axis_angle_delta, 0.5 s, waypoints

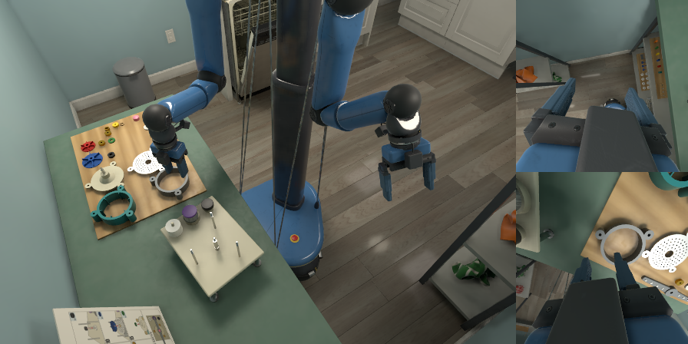R 414 -154 121, 0 1 -100, 18 -98 -1, 44. L 254 496 267, 25 40 -88, 66 -73 -15, 94. Base. Camera 838 447 930, -52 -35 -78, -52 86 -4

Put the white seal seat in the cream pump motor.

right position: -7.5 -17.1 -3.1; rotation: -0.05 0.00 -1.00 12.2
left position: 0.0 0.0 0.0
base: 0.0 0.0 0.0
